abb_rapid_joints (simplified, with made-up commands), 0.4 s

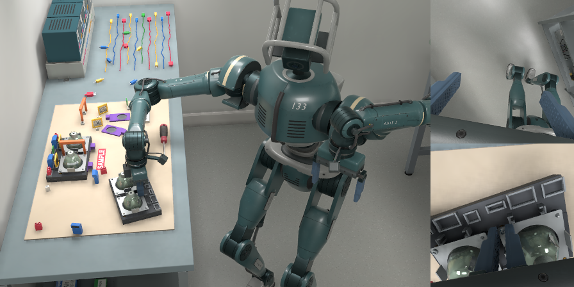R joints 72 57 -72 97 -100 94 -103, 474 -310 50, 0 0 -100, 62 78 0, 10. L joints -13 128 36 105 131 -96 34, 365 316 323, 0 0 -100, 0 -100 0, 110. Torso joints 370. Base. Camera 1443 740 1339, -63 -48 -61, -60 80 -1
T_ROB_R: MoveAbsJ [71.6,57.3,-72.1,97.4,-99.6,93.6,-103.3], v10, fine, tool0;
T_ROB_R: g_MoveTo 10.0;
T_ROB_L: MoveAbsJ [-12.6,127.8,35.7,104.8,130.6,-96.3,33.5], v10, fine, tool0;
T_ROB_L: g_MoveTo 110.0;
Set_torso [369.5];
Set_base [0.0,0.0,0.0];

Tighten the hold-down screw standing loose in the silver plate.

T_ROB_R: MoveAbsJ [70.8,57.1,-70.8,97.4,-100.0,94.2,-80.8], v20, fine, tool0;
T_ROB_R: g_MoveTo 0.0;
Set_base [0.0,-0.1,0.0];
